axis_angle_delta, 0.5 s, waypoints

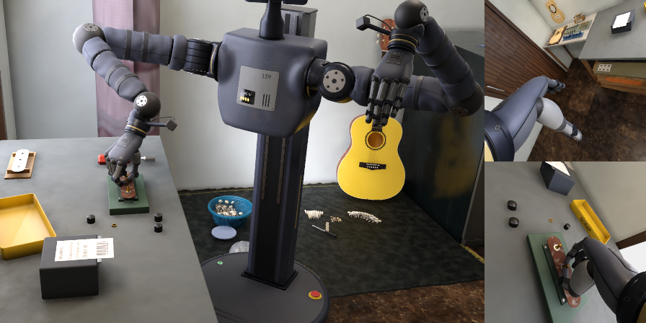R 470 -209 36, -1 0 -100, 99 -11 -1, 1, tips 17 34 106, 18 57 108, 6 43 69, -10 40 61, -21 40 55. L 374 409 346, 0 0 -100, -100 0 0, 96, tips 15 12 123, 21 -106 124, 4 -106 125, -13 -107 122, -28 -104 102. Camera 1607 669 740, -83 -39 -40, -45 89 6

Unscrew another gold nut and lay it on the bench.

right position: 0.0 0.2 -0.1; rotation: 0.01 0.00 1.00 45.9; gripper: 0.0; thumb: 0.2 0.9 -0.5; index: 0.2 -1.0 -0.5; middle: 0.0 0.1 -0.5; ring: -0.1 0.2 -0.3; little: 0.0 0.2 -0.3
left position: 0.0 0.1 0.0; rotation: 0.05 -0.10 0.99 0.1
